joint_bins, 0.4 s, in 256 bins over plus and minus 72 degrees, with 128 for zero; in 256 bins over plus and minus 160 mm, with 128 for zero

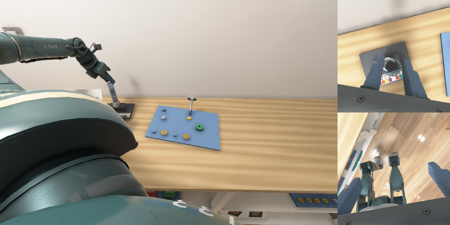R joints 136 46 -106 109 -55 97 -119, 372 -188 396, 0 0 -100, 0 -100 0, 110. L joints 48 112 -70 80 -60 47 -21, 310 722 204, 46 13 -88, 29 -96 1, 31. Torso joints 400. Base. Head 46 42. Camera 87 60 555, 52 54 -67, 72 -69 0

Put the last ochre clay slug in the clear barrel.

128 128 128 128 128 128 128 255 125 129 133 132 124 129 135 71 128 128 128 128 128 128
